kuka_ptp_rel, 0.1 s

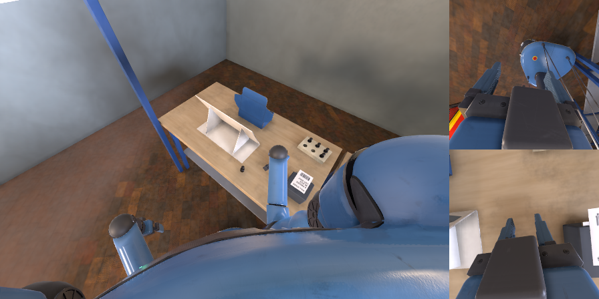R joints 25 -5 110 -17 -77 31, 440 -453 85, 30 -45 -84, -83 -56 1, 44. L joints 19 -25 126 0 -102 -19, 269 282 49, 0 0 -100, 0 -100 0, 94. Torso joints 725. Base. Head -17 56. Camera 98 -21 839, 53 -16 -83, -29 -96 0

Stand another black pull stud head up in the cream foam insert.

R: PTP_REL {A1 -3.09, A2 -0.13, A3 1.16, A4 0.68, A5 -3.12, A6 -0.07}
